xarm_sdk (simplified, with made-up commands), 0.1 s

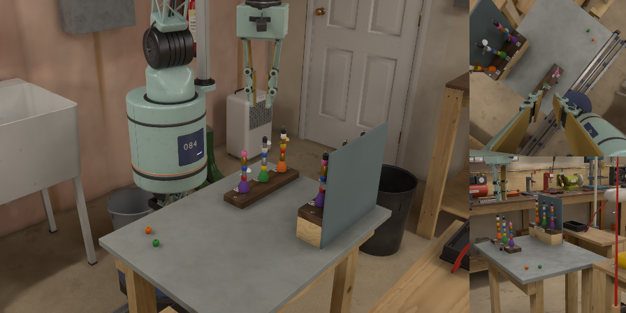R 549 -110 278, 1 0 -100, -87 -50 -1, 30. Camera 1332 -1043 682, -62 66 -43, 73 69 1
arm.set_servo_cartesian([548.6, -110.4, 278.3, -179.6, -0.4, -60.2])
arm.set_gripper_position(145)

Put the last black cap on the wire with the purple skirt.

arm.set_servo_cartesian([536.5, -123.2, 278.9, -180.2, 0.1, -51.9])
